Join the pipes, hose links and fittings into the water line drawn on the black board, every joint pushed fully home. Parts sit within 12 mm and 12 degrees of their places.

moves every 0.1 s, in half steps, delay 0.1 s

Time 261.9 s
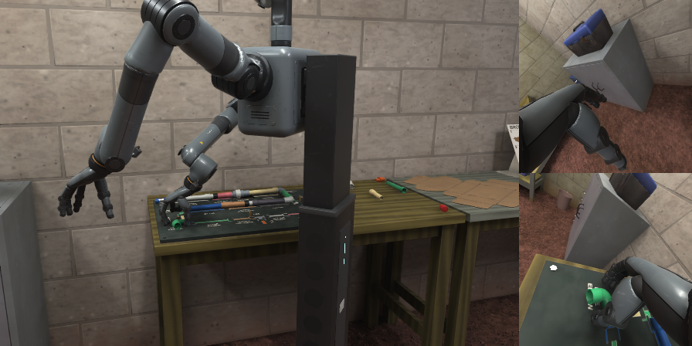C513 R428626610500600500402500522056t517511623i527583625m506583625r487541566e482535678 L391589523500600500595500469096t517513622i529394623m506393625r482393621e457472480

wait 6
R500486500500498500500
R500462500500492500500
R500450500500484500500
R497456501500474500500
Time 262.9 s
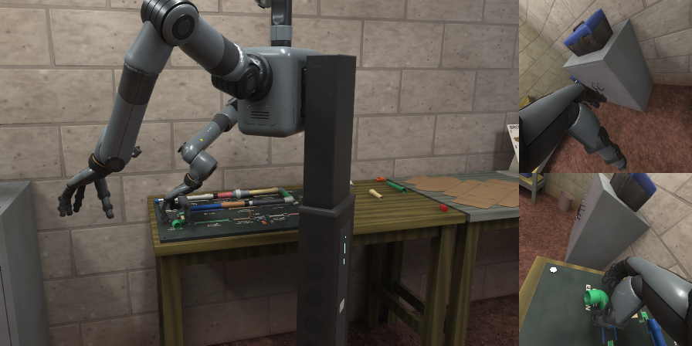C513 R428622610500600500402500519056t517511623i527583625m506583625r487541567e482532680 L391589523500600500595500469096t517513622i529394623m506393625r482393621e457472480

R497468501500468500500
R498480499500464500500
R498490499498464499500
R498496499499464497500
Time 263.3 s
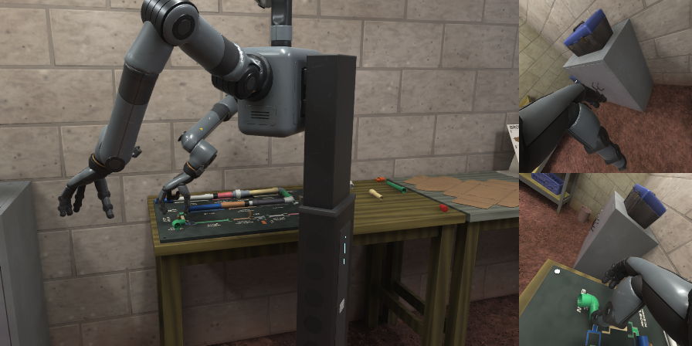C513 R428614610499600501400499496056t517511623i527583625m506583625r487541567e481523685 L391589523500600500595500469096t517513622i529394623m506393625r482393621e457472480

R497498501501464498500
R497500501500464500500
R499500502498466499500
R500500500498466499500
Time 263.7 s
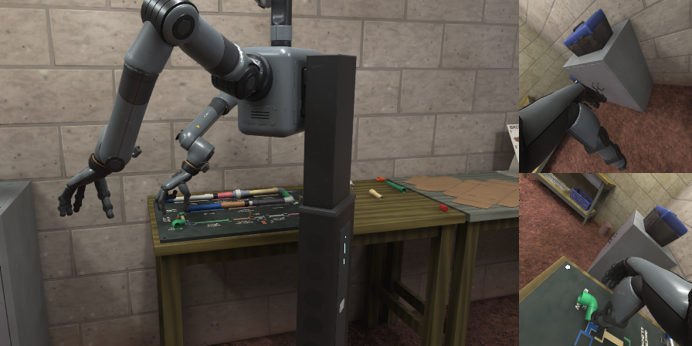C513 R427614610500600501405500469056t517511623i527583625m506583625r487541567e480517686 L391589523500600500595500469096t517513622i529394623m506393625r482393621e457472480

R498500499500472500500
R498498499500480500500
R500498500500486500500
R499500502
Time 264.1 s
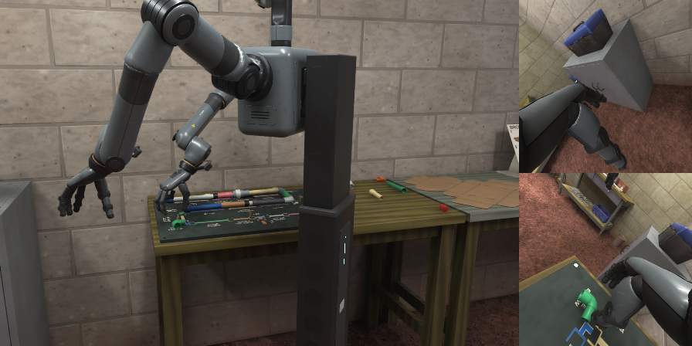C513 R427613610500600500414500450056t517511623i527583625m506583625r487541567e477510686 L391589523500600500595500469096t517513622i529394623m506393625r482393621e457472480

R500500500500498500500
hold
hold
hold
R509514486498504499500t500506500i500495500m500495500
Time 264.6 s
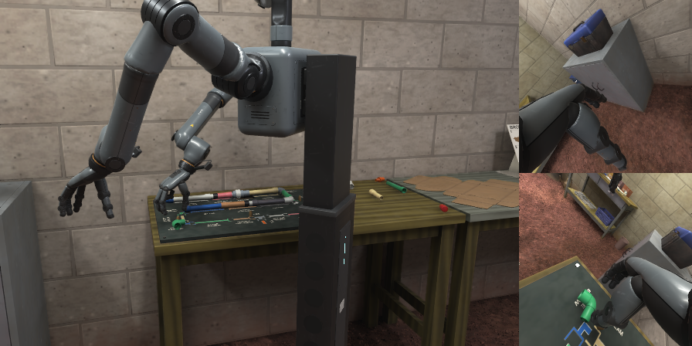C513 R427613610500600500415500447056t517511623i527583625m506583625r487541567e477509685 L391589523500600500595500469096t517513622i529394623m506393625r482393621e457472480

R516530474498508499500
R513538475500506500500i500495500m500495500
R509538482500504500500t500504500i500495500m500495500
R505532491t500504500i500495500m500495500
